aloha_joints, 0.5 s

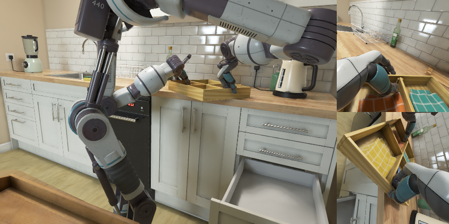R joints 82 44 -84 122 43 -57 -10, 612 -15 957, 50 -17 -85, 12 99 -12, 0, tips 24 47 153, 31 68 155, 5 68 153. L joints 9 12 -4 133 141 87 -75, 563 370 957, 73 12 -67, 6 -99 -11, 30, tips 22 -33 153, 30 -83 155, 6 -83 155. Torso joints 523. Base. Camera -232 -866 1128, 46 85 -25, 88 -47 3
[0.161, 0.215, -0.068, 2.313, 2.457, 1.522, -1.302, 0.25, 0.022, -0.033, 0.153, 0.030, -0.083, 0.155, 0.006, -0.083, 0.155, 1.428, 0.764, -1.459, 2.136, 0.758, -0.991, -0.177, 0.00, 0.024, 0.047, 0.153, 0.031, 0.068, 0.155, 0.005, 0.068, 0.153, 0.523, 0.000, 0.000, 0.000]

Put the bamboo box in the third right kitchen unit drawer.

[0.159, 0.215, -0.067, 2.310, 2.458, 1.519, -1.300, 0.15, 0.022, -0.039, 0.153, 0.030, -0.077, 0.155, 0.006, -0.077, 0.155, 1.428, 0.760, -1.461, 2.134, 0.757, -0.995, -0.176, 0.00, 0.028, 0.077, 0.139, 0.030, 0.052, 0.148, 0.006, 0.063, 0.151, 0.523, 0.000, 0.000, 0.000]
